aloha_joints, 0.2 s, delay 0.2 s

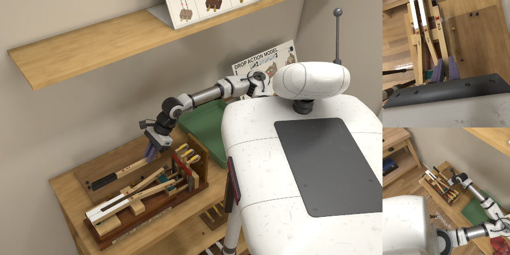R joints 6 101 -84 121 -74 57 -6, 408 441 1036, -28 47 -84, 86 51 0, 13. Torso joints 669. Base. Camera -562 379 2093, 73 -8 -68, -10 -100 1
[0.106, 1.758, -1.468, 2.117, -1.300, 0.989, -0.104, 0.12, 0.669, 0.000, 0.000, 0.000]

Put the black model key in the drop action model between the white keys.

[0.117, 1.831, -1.385, 2.258, -1.286, 0.972, 0.065, 0.00, 0.669, 0.000, 0.000, 0.000]
